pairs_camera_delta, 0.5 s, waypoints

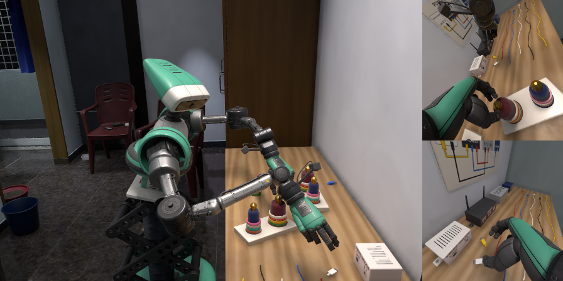R 335 281 974, 53 78 34, 14 32 -94, 47, tips 15 16 125, 24 77 126, 6 78 125, -10 40 66, -22 39 59. L 247 197 1239, 5 94 33, -53 -26 81, 26, tips 15 -26 124, 24 -67 126, 6 -68 126, -10 -40 66, -22 -39 59. Base. Camera 742, -4 -94 -33

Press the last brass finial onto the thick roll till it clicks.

R: position x=+1 y=+1 z=+0 rotation rx=+0.0 ry=+0.0 rz=+0.1 grip=-1 ring ring_x=+0 ring_y=+0 ring_z=+0 little little_x=+0 little_y=+0 little_z=+0 | L: position x=+1 y=+14 z=+5 rotation rx=+0.0 ry=+0.0 rz=+0.1 grip=-1 thumb thumb_x=+0 thumb_y=-1 thumb_z=+0 index index_x=+0 index_y=+0 index_z=+0 middle middle_x=+0 middle_y=+1 middle_z=+0 ring ring_x=+0 ring_y=+0 ring_z=+0 little little_x=+0 little_y=+0 little_z=+0 | base forward=+0 left=+0 turn_left=+0.0
